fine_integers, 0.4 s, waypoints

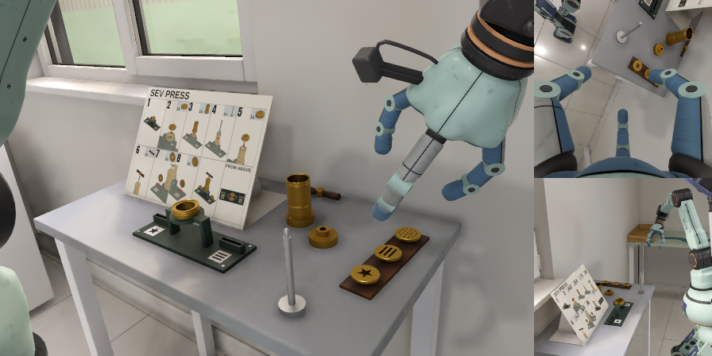R 262 -361 284, 27 45 -85, 96 -20 20, 85, tips 0 -56 147, 42 24 147, -42 24 147. Base. Camera -165 -443 470, 79 47 -39, 48 -88 -8
26211,-36114,28372,-21701,-18694,-7715,8536,0,-5613,14676,4161,2383,14685,-4163,2380,14685,0,0,0

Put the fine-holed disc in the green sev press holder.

34020,-35293,23720,-16908,-25301,-1802,6962,0,-4467,14673,3633,2144,14686,-3637,2142,14686,-4,-1,0
